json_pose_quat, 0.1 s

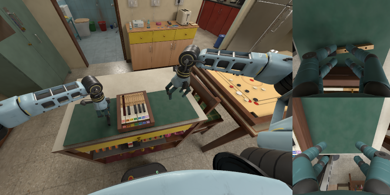R 446 -253 962, -1 0 -100, 0 -100 0, 59, tips 18 -38 131, 19 38 131, -19 38 131, -19 -38 131. L 475 164 859, -1 6 -100, 100 0 -1, 18, tips 19 17 131, 19 -17 131, -19 -17 131, -19 17 131. Base. Camera 129 -16 1376, 62 -13 -78, -20 -98 0
{"right": {"position": [0.446, -0.253, 0.962], "rotation": [0.000, 1.000, 0.002, -0.003], "gripper": 0.059, "thumb": [0.018, -0.038, 0.131], "index": [0.019, 0.038, 0.131], "middle": [-0.019, 0.038, 0.131], "ring": [-0.019, -0.038, 0.131]}, "left": {"position": [0.475, 0.164, 0.859], "rotation": [0.023, -0.706, -0.707, -0.019], "gripper": 0.018, "thumb": [0.019, 0.017, 0.131], "index": [0.019, -0.017, 0.131], "middle": [-0.019, -0.017, 0.131], "ring": [-0.019, 0.017, 0.131]}, "base": [0.000, 0.000, 0.000]}

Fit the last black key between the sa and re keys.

{"right": {"position": [0.446, -0.252, 0.963], "thumb": [0.018, -0.038, 0.130]}, "left": {"position": [0.462, 0.162, 0.881], "rotation": [0.019, -0.843, -0.538, -0.007], "index": [0.019, -0.017, 0.132]}}
